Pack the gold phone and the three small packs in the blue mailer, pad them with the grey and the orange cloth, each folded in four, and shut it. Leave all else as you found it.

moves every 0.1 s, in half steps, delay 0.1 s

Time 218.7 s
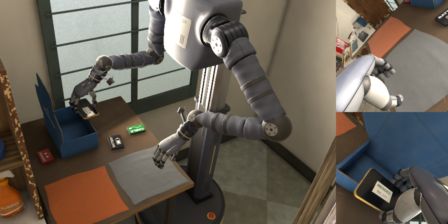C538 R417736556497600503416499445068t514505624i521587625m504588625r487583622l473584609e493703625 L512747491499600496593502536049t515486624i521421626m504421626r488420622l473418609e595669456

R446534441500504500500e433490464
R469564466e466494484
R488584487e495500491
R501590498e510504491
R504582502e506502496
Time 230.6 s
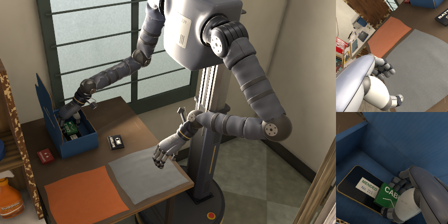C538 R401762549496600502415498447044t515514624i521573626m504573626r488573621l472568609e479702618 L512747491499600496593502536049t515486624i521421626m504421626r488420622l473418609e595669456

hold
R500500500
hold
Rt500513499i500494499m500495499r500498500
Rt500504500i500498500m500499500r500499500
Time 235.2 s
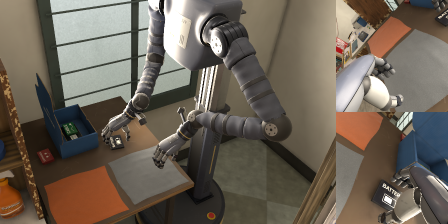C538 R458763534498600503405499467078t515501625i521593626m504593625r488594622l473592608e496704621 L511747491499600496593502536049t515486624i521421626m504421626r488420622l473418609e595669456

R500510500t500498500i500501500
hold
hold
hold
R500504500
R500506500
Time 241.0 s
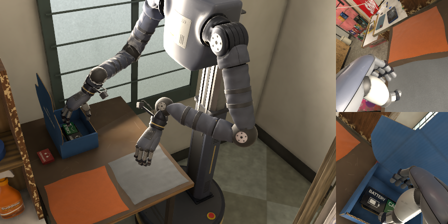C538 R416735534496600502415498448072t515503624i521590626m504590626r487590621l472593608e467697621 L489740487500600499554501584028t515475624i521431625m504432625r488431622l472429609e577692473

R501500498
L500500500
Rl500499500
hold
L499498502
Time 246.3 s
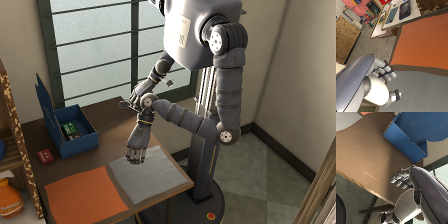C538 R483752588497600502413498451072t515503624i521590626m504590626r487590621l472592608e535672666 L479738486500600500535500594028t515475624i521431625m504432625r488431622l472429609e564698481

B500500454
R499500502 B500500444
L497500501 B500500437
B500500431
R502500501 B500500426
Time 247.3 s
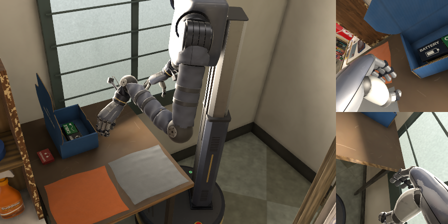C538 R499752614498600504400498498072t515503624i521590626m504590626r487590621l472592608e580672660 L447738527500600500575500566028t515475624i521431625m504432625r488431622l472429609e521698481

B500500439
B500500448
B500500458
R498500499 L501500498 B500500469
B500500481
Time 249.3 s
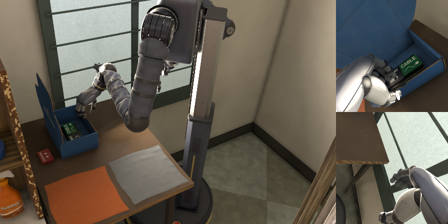C538 R492753627499600504402499520072t515503624i521590626m504590626r487590621l472592608e583672651 L422739553500600500588500548028t515475624i521431625m504432625r488431622l472429609e482698493

hold
L497520501
L497538501
L502542501
L504538500
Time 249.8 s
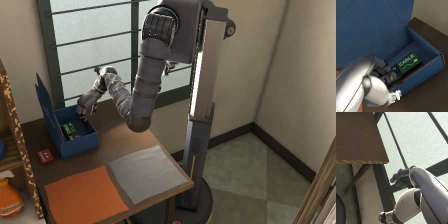C538 R492753627499600504402498520072t515503624i521590626m504590626r487590621l472592608e583672651 L422742553500600500588500548028t515475624i521431625m504432625r488431622l472429609e483699493

L503534499
L500530500
L497518501
L500506500
hold
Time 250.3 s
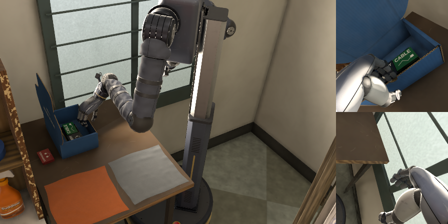C538 R492752627499600504402498520072t515503624i521590626m504590626r487590621l472592608e583672651 L423751553500600500588500548028t515475624i521431625m504432625r488431622l472429609e485699494

hold
Lt500496500i500504500m500504500r500505500l500504500
Lt500495500i500505500m500505500l500505500
Lt500495500i500505500m500505500r500505500l500505500
Lt500496500i500505500m500505500r500505500l500505500
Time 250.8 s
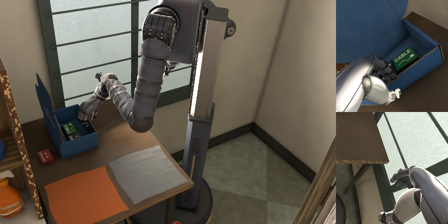C538 R492752627499600504402498520072t515503624i521590626m504590626r487590621l472592608e583672651 L423751553500600500588500548020t515471624i521435626m504436625r488435622l472433609e485699494

Lt500496500i500505500m500505500r500505500l500505500
Lt500496500i500506500m500505500r500506500l500505500
Lt499496500i500506500m500505500r500506500l500505500
Lt499496500i500501500m500505500r500506500l500505500
Lt500495500m500500499r500506500l501505500
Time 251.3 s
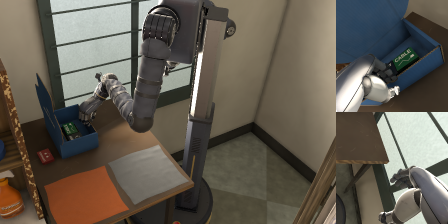C538 R492752626499600504402498520072t515503624i521590626m504590626r487590621l472592608e583672651 L423751553500600500588500548007t515465624i521442626m504443626r488444622l472441609e485699494

Lt500495500r500501499l501505500
L503500503t500495500m500498500r500500499
L516500513t500498499i500503499m500501500r500502499l500502500
L533500524t501492497i500507498m500504499r500502499
L545500533t502486494i499510497m500506498r501503499e515508517
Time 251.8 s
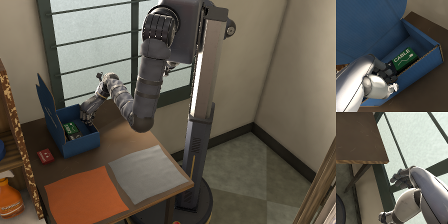C538 R492752626499600504402498520072t515503624i521590626m504590626r487590621l472592608e583672651 L425751554500600500588500548001t515459624i521442626m504443625r487445622l473446609e486700495

L550500536t502483493i499511496r501503499l500501500
L550500536i499511496
L550500536t501485494
L548498535l500501500
L548500535
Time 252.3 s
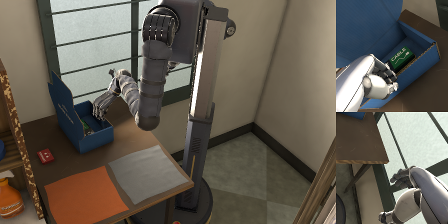C538 R492752626499600504402498520072t515503624i521590626m504590626r487590621l472592608e583672651 L438751564500600500588500548000t515457623i521443626m504445625r488447621l472447609e491702500

L548500537
L548500537e517506527
L550500536e515506526
L548500535
L542500530
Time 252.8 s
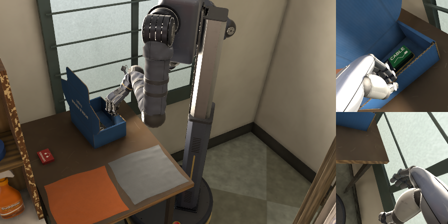C538 R492752626499600504402498520072t515503624i521590626m504590626r487590621l472592608e583672651 L451751573500600500588500548000t515457623i521443626m504445625r488447621l472448609e497704507

L533498524
L520498515
L507500505
hold
hold
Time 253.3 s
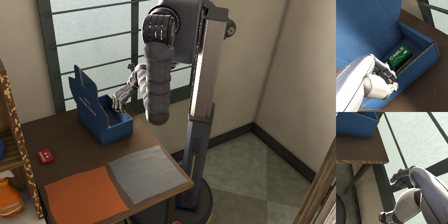C538 R492752627499600504402498520072t515503624i521590626m504590626r487590621l472592608e583672651 L457751578500600500588500548000t515457623i521443626m504445625r488447621l472448609e501705512

Lt501489496i500509497m500503499r500501500
Lt500496499i500503499m500501500r500501500
L500498500t500501500i500499500m500499500r500499500l500499500
Lt500502500i500498500m500498500r500497500l500497500
Lt500503500i500497500m500496500r500496500l500496500
Lt500504500i500496500m500495500r500495500l500495500
Lt500513500i500489500m500488500r500488500l500483500
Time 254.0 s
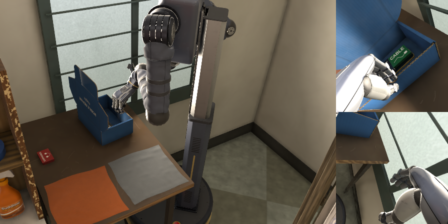C538 R492752627499600504402498520072t515503624i521590626m504590626r487590621l472592608e583672651 L457751578500600500588500548003t515460624i521441626m504442625r488444622l473446609e501705512

Lt500521500i500482499m500485500r500484500l498479500
Lt500527500i500477499m500481500r500480500l501477501
Lt500524500i500480500m500479500r500478500l501481500
Li500489500r500483500
Li500496500l500493498
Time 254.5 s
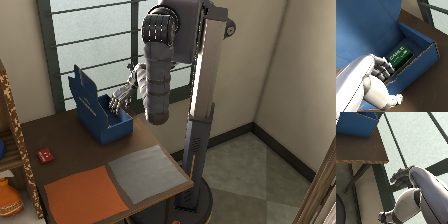C538 R492752627499600504402498520072t515503624i521590626m504590626r487590621l472592608e583672651 L457751578500600500588500548058t515489624i521414625m504418625r488419622l472416610e501705512

hold
Ll500497499
hold
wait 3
L500494500
L501472498
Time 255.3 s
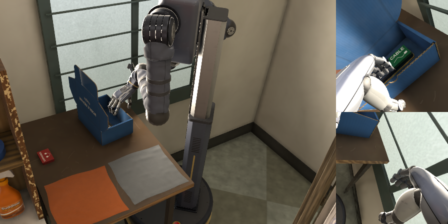C538 R492752627499600504402498520072t515503624i521590626m504590626r487590621l472592608e583672651 L457751578500600500588500548070t515496624i521411625m504410625r488410622l473408608e501705512

L504452491
L520456461498506499500e520492461
L536472428498514499500e559480425
L547488407498516499500e572466400
L550496399497516501500
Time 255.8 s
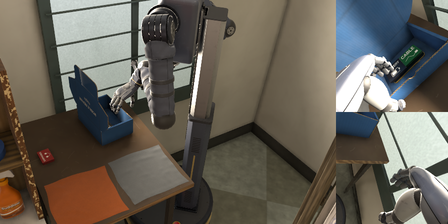C538 R492753627499600504402498520072t515503624i521590626m504590626r487590621l472592608e583672651 L462741567501600499591500542070t515496624i521411625m504410625r488410622l473408608e507702503

L548500399499518502500
L544502399497518501500
L536500396497518501500
L528500395498518499500e477406382
L517500390498516499500e459396390
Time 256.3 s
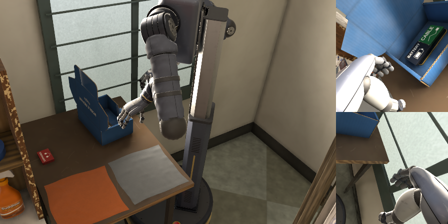C538 R492752627499600504402498520072t515503624i521590626m504590626r487590621l472592608e583672651 L474741539499600498597502526070t515496624i521411625m504410625r488410622l473408608e514685470

L504500389498514499500e448390405
L481500393497510501500e441392424
L459500401
L437500411498496499500
L422500422498492499500
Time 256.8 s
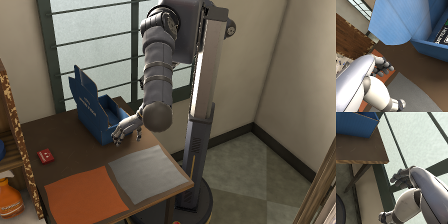C538 R492752626499600504402498520072t515503624i521590626m504590626r487590621l472592608e583672651 L470741510499600497598502517070t515496624i521411625m504410625r488410622l473408608e499656447

L414498430500488500500
L411498433500488500500
L407500436500488500500
L405502442499486502500
L401506457499486502500
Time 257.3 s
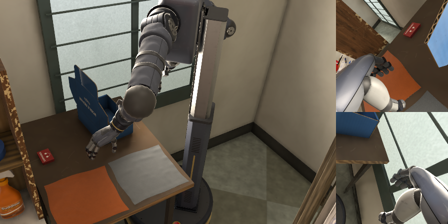C538 R492752626499600504402498520072t515503624i521590626m504590626r487590621l472592608e583672651 L446741492500600497596501528070t515496624i521411625m504410625r488410622l473408608e486640442

L395512472498486499500
L393518493498484499500
L394522510499484502500
L399524530499486502500e480598544
L404526545500486500500e466598555
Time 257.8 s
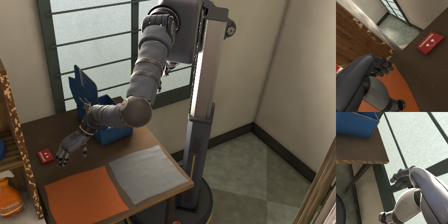C538 R492752626499600504402498520072t515503624i521590626m504590626r487590621l472592608e583672651 L417746488500600496591502542070t515496624i521411625m504410625r488410622l473408608e484652446

L409528558500486500500e459598568
L414530562499486502500e455590579
L417530561499488502500
L420526558499488502500
L436520545499490502500
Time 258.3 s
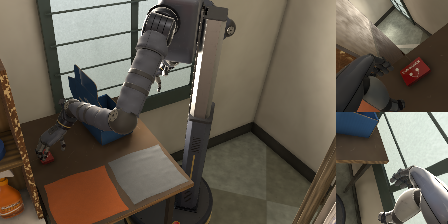C538 R492752627499600504402498520072t515503624i521590626m504590626r487590621l472592608e583672651 L393754504501600496585501553070t515496624i521411625m504410625r488410622l473408608e472677465

L455514531500494500500
L479508515
L494502504
hold
hold
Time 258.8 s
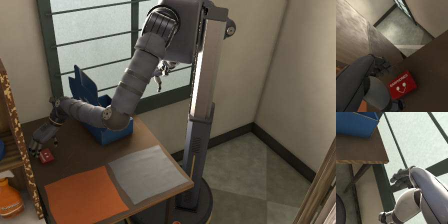C538 R492752626499600504402498520072t515503624i521590626m504590626r487590621l472592608e583672651 L384757510501600496583501556070t515496624i521411625m504410625r488410622l473408608e465683477

L500516500499498502500t500499500i500501500m500501500r500501500l500501500
L500534500
L502536501
L502530501l500501501
L503524499l500502501
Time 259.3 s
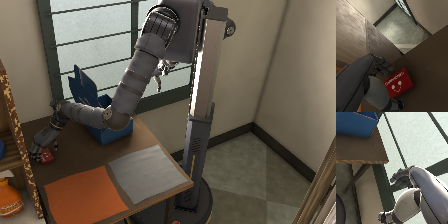C538 R492752627499600504402498520072t515503624i521590626m504590626r487590621l472592608e583672651 L384763510500600496582502557069t515495624i521411625m504411625r488411622l473409608e465685479

L502518501l500501501
L500510500l500499500
hold
hold
Lt500494500i500504500m500504500r500504500l500504500
Lt500487500i500512500m500512500r500512500l500512501
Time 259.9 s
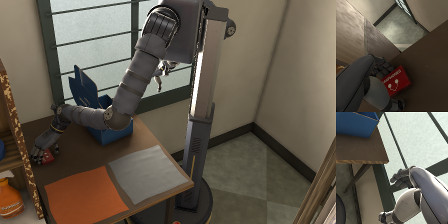C538 R492752627499600504402498520072t515503624i521590626m504590626r487590621l472592608e583672651 L384766510500600496582502557069t515496624i521411625m504411625r488411622l473409609e465686481

Lt500486500i500512500m500512500r500512500l500512500
Lt500487500i500512500m500512500r500512500l500511500
Lt500490500i500505500m500505500r500505500l500504500
Lt500498500i500501500m500499500r500501500l500503500
Lt501491499i500503499m500500499r500501500
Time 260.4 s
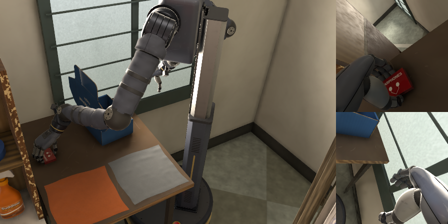C538 R492752627499600504402498520072t515503624i521590626m504590626r487590621l472592608e583672651 L385766510500600496582502557046t515486625i521425626m504425625r488425622l473425609e465686481

Lt501484498i500507499m500503499r500502499
L501500498t501482497
L501486498t501481497i500510498m500506499l500502500
L501468498i500511498l500503500e497488481
L513450488e505476461
L533442479500504500500
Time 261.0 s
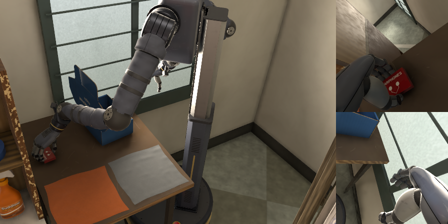C538 R492752626499600504402498520072t515503624i521590626m504590626r487590621l472592608e583672651 L385763509500600496582502557044t515484624i521425625m504425625r488425621l473428609e465685479

L557450461500508500500t500482497
L579464446500512500500
L586470438500514500500
L588472439500514500500
L588472443500512500500e539404427
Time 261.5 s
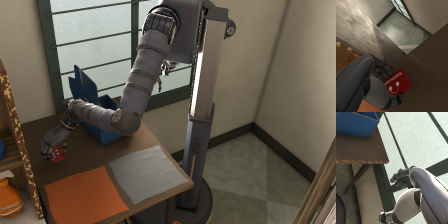C538 R492752626499600504402498520072t515503624i521590626m504590626r487590621l472592608e583672651 L401751498499600496587503550044t515484624i521425625m504425625r488425621l473429609e477672459

L591472451501514498500
L596474466501516498500
L603478482501516498500
L606482500500514500500
L605486517500514500500
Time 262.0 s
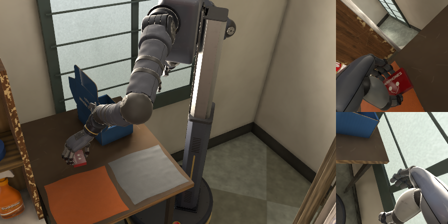C538 R492752626499600504402498520072t515503624i521590626m504590626r487590621l472592608e583672651 L427743487499600496593502537044t515484624i521425625m504425625r488425621l473429609e484645444

L600492537500514500500
L594496550501514498500
L590498559501512498500
L588500564500512500500
L587502568500512500500
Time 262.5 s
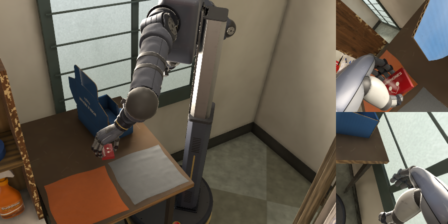C538 R492752626499600504402498520072t515503624i521590626m504590626r487590621l472592608e583672651 L454741497499600497597502525044t515484624i521425625m504425625r488425621l473429609e489643443

L583502571498512499500e549560518
L562498582500504500500
L533496594500494500500
L492494598501484498500
L460490596501476498500
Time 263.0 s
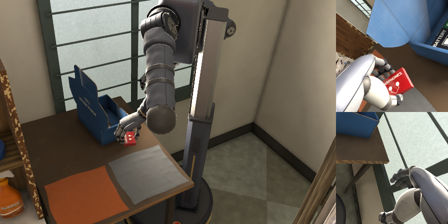C538 R492752626499600504402498520072t515503624i521590626m504590626r487590621l472592608e583672651 L472741518498600496598503520044t515484624i521425625m504425625r488425621l473429609e504663450

L442490593501474498500
L437490591500474500500e493608616
L433490589500476500500
L434488587500476500500e481580631
L434488587500476500500t499482497i499510498m501506499e478564633
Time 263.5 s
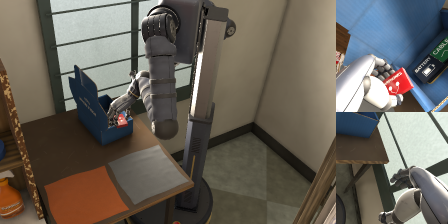C538 R492752626499600504402498520072t515503624i521590626m504590626r487590621l472592608e583672651 L458738544500600496591502542044t515484624i521425625m504425625r488425621l473429609e507693479

L435492586502478501500e465548628
L439510579502480501500e461532611
L448534567500482500500e466518592
L469562539500488500500e485506552
L488582513e500502515
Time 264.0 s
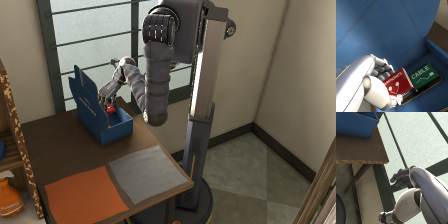C538 R492752627499600504402498520072t515503624i521590626m504590626r487590621l472592608e584672651 L442738564501600496581502558044t514484624i521425625m504425625r488424621l473429609e498705512

L500576500e507500499
L503558497e505500498
L501542498
L500530500
L500514500
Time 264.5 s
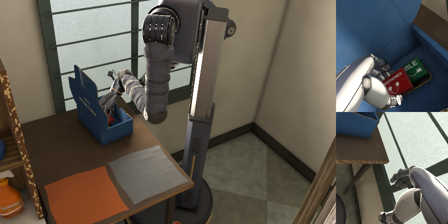C538 R492752626499600504402498520072t515503624i521590626m504590626r487590621l472592608e583672651 L440756567501600496579502561044t514484624i521425625m504425625r488424621l473429609e499705514

hold
hold
hold
L493500495
L489502491
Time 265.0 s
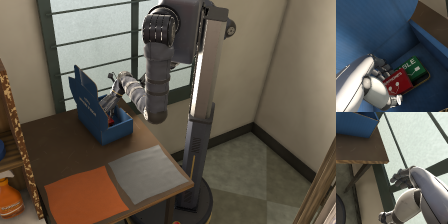C538 R492752626499600504402498520072t515503624i521590626m504590626r487590621l472592608e583672651 L440759567501600496579502561044t514484624i521425625m504425625r488424621l473429609e499705514

L487502488
L489500489
L494500493
hold
hold
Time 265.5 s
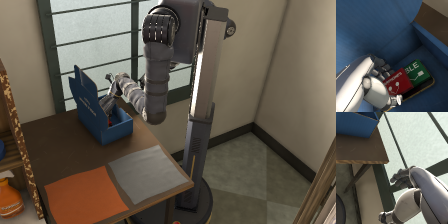C538 R492752626499600504402498520072t515503624i521590626m504590626r487590621l472592608e583672651 L437760565501600496579502561044t514484624i521425625m504425625r488424621l473429609e498705512

hold
Lt500491499i500505499m500503499r500501500
Lt499500500i500501500m500501500r500501500
Lt500501500i500498500m500498500r500498500l500498500
Lt500502500i500497500m500497500r500497500l500497500
Lt500503500i500496500m500496500r500496500l500495500
Lt500507500i500492500m500492500r500492500l500488500
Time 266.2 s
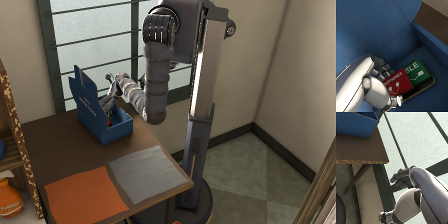C538 R492752626499600504402498520072t515503624i521590626m504590626r487590621l472592608e583672651 L437760565501600496579502561049t514487624i521423625m504423625r487423621l473427609e498705512

Lt501505500r500493500
Lt501502500
Ll500497500
Ll500497500
L500498500l500497500
hold
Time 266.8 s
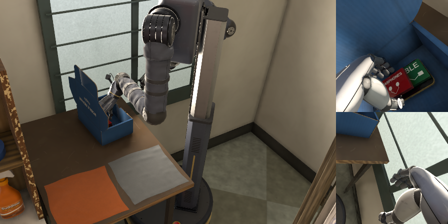C538 R492752627499600504402498520072t515503624i521590626m504590626r487590621l472592608e583672651 L437760565501600496579502561062t515492624i521415625m504415625r487415621l473413609e498705512

L500488500
L500468500
L501444498
L500424500e493500497
L506418500499502502500e489500495
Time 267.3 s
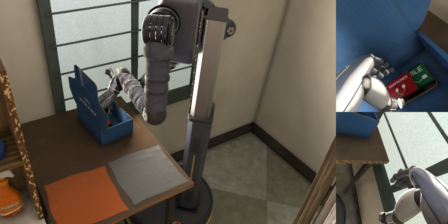C538 R492752627499600504402498520072t515503624i521590626m504590626r487590621l472592608e583672651 L437750565501600496579502561062t515492624i521415625m504415625r487415621l473412609e498705512

L515422500500508500500
L529442499498518499500
L542470498498526499500
L549494496500532500500e540490460
L551506497500534500500e548488457
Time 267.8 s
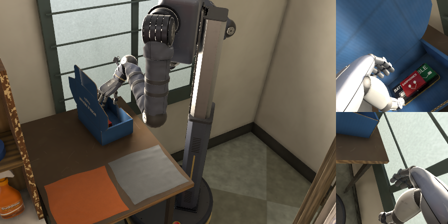C538 R492752627499600504402498520072t515503624i521590626m504590626r487590621l472592608e583672651 L444735565500600496587502548062t515492624i521415625m504415625r487415621l473412609e498704508

L548510498500530500500e532486455
L542510498500526500500
L529506499500518500500
L513504499501508498500
hold
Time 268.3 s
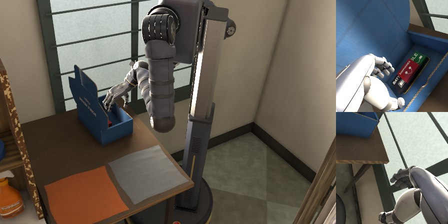C538 R492752626499600504402498520072t515503624i521590626m504590626r487590621l472592608e583672651 L455737564499600496596503527062t515492624i521415625m504415625r487415621l473412609e506701497

L499500502500500500500
hold
hold
hold
B499500500
B490500500
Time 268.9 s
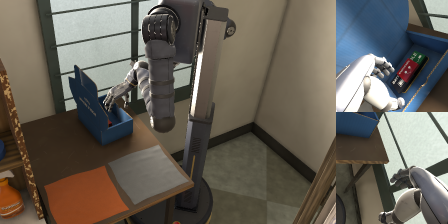C538 R492752626499600504402498520072t515503624i521590626m504590626r487590621l472592608e583672651 L455737564499600496596502526062t515492624i521415625m504415625r487415621l473412609e506701497

B476500500
B463500500
L512496496 B461500500
B469500500
B484500500
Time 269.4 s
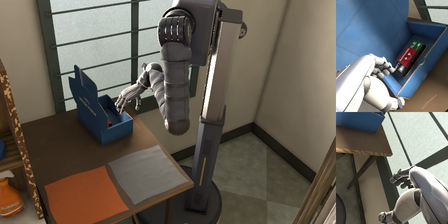C538 R508752623499600504402498520072t515503624i521590626m504590626r487590621l472592608e597672649 L471737561498600496596503527062t515492624i521415625m504415625r487415621l473412609e519701494

B497500506
B502500517
B501500531
B500500543
B500500554
